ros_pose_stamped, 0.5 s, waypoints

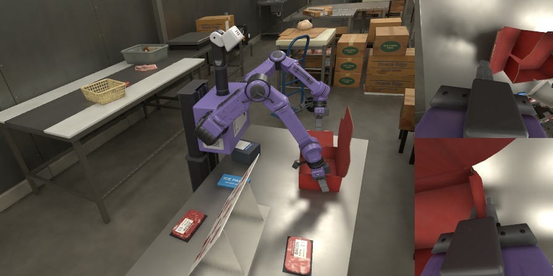R 549 -157 19, 34 3 -94, 12 -99 1, 13. L 480 222 94, 4 -30 -95, 11 -94 31, 0. Base. Camera 571 -1236 883, -40 77 -49, 91 40 -12
right_pose: {position: {x: 0.5488, y: -0.1569, z: 0.0189}, orientation: {x: -0.983, y: -0.058, z: -0.172, w: 0.007}}
right_gripper: {position: 0.0132}
left_pose: {position: {x: 0.4798, y: 0.2218, z: 0.0942}, orientation: {x: 0.986, y: 0.060, z: 0.012, w: 0.155}}
left_gripper: {position: 0.0000}
base: {forward: 0.0000, left: 0.0000, turn_left: 0.000}

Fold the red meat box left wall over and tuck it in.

right_pose: {position: {x: 0.5506, y: -0.1560, z: 0.0060}, orientation: {x: -0.982, y: -0.057, z: -0.179, w: 0.007}}
right_gripper: {position: 0.0037}
left_pose: {position: {x: 0.4908, y: 0.1554, z: 0.1457}, orientation: {x: 0.996, y: 0.060, z: 0.003, w: 0.062}}
